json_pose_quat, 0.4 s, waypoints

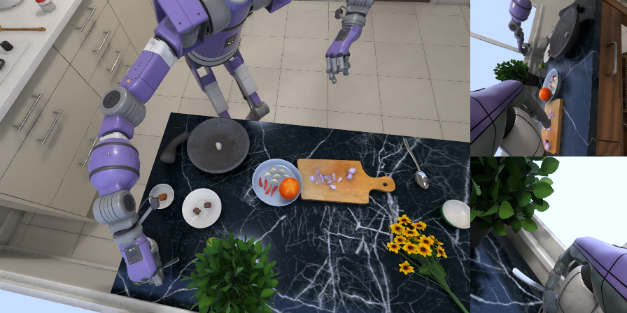R 610 -634 84, 24 -7 -97, 94 -25 25, 0, tips 18 37 105, 20 52 107, 7 44 68, -10 41 60. L 459 150 160, 55 -5 -83, -4 100 -9, 25, tips 15 -19 125, 15 -74 126, 6 -44 74, -10 -40 66. Camera 746 -420 773, -38 19 -91, 58 81 -7
{"right": {"position": [0.610, -0.634, 0.084], "rotation": [0.103, 0.786, 0.605, 0.076], "gripper": 0.000, "thumb": [0.018, 0.037, 0.105], "index": [0.020, 0.052, 0.107], "middle": [0.007, 0.044, 0.068], "ring": [-0.010, 0.041, 0.060]}, "left": {"position": [0.459, 0.150, 0.160], "rotation": [0.285, -0.032, 0.957, -0.038], "gripper": 0.025, "thumb": [0.015, -0.019, 0.125], "index": [0.015, -0.074, 0.126], "middle": [0.006, -0.044, 0.074], "ring": [-0.010, -0.040, 0.066]}}

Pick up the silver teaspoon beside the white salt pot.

{"right": {"position": [0.597, -0.638, 0.099], "rotation": [0.069, 0.854, 0.494, 0.147], "thumb": [0.018, 0.039, 0.105], "index": [0.020, 0.049, 0.106]}}
